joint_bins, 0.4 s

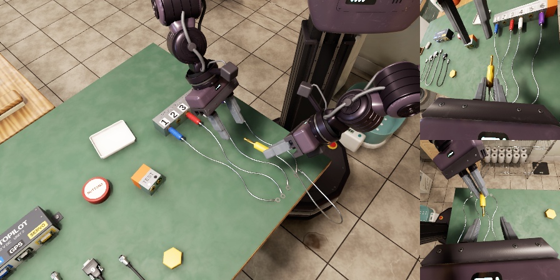R joints 91 104 -88 128 -63 17 -118, 389 -319 182, 32 44 -84, 84 -55 3, 46. L joints 87 8 -99 91 -38 2 -140, 426 -226 138, 0 -69 -73, -74 49 -46, 14. Torso joints 773. Camera 809 -318 757, -55 -7 -83, -6 100 -4

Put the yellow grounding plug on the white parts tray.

130 121 134 144 128 122 151 106 128 128 128 128 128 128 128 1 128
